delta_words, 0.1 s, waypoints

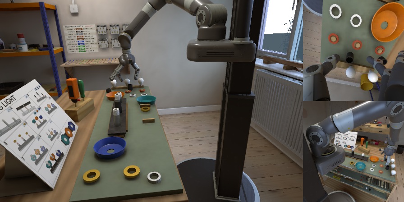R -178 353 1418, 0 100 -1, -95 0 -32, 81, tips 0 -53 176, 30 125 157, 0 51 178, -30 122 160. Base. Camera 476, -1 35 94, 100 3 0

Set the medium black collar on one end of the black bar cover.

R right 1 down 5 away 35 tipaway 1 open 1t500500500i500500500m500500500r500503497 B501500500
